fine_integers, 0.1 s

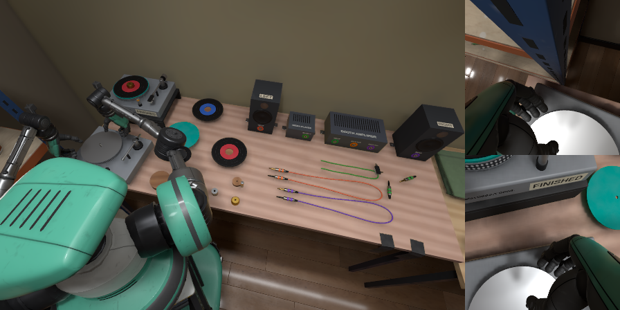R 638 -34 124, 9 59 -80, 8 -81 -59, 44, tips 15 18 125, 21 77 126, 4 77 125, -13 77 122, -27 79 109. L 611 128 129, 24 -53 -81, 13 -81 57, 43, tips 15 -18 124, 21 -77 126, 4 -77 125, -12 -77 122, -28 -78 110. Base. Camera -184 -226 913, 49 -25 -84, -44 -90 1
63780,-3411,12421,-25055,-621,-1525,4388,1508,1817,12456,2143,7729,12564,413,7681,12507,-1277,7702,12166,-2743,7890,10939,61137,12804,12865,25231,2619,2620,4346,1501,-1819,12409,2119,-7656,12553,415,-7673,12501,-1233,-7727,12178,-2771,-7840,10950,0,0,0

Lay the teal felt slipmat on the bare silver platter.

63780,-3459,13036,-25048,-623,-1509,4466,1511,1682,12437,2146,7724,12562,415,7691,12503,-1280,7682,12163,-2750,7859,10942,61164,12809,13521,25242,2625,2614,4392,1528,-1706,12476,2122,-7634,12551,411,-7654,12496,-1238,-7741,12176,-2770,-7858,10949,-3,-8,0
